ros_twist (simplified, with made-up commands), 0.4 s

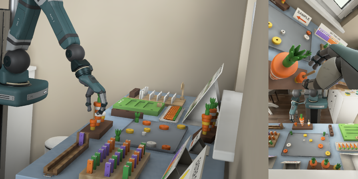R 494 -171 105, 0 0 -100, 92 -39 0, 37, tips 15 21 124, 24 72 125, 7 73 125. Base. Camera 1016 -1806 515, -22 96 -18, 97 24 10

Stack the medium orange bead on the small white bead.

twist: {linear: {x: 0.119, y: -0.012, z: 0.099}, angular: {x: 0.00, y: -0.01, z: 0.06}}
gripper: {position: 0.037}
thumb: {thumb_x: 0.000, thumb_y: 0.000, thumb_z: 0.003}
index: {index_x: 0.000, index_y: 0.000, index_z: 0.000}
middle: {middle_x: 0.000, middle_y: 0.000, middle_z: 0.000}
cmd_vel: {linear: {x: 0.000, y: 0.000}, angular: {z: 0.000}}
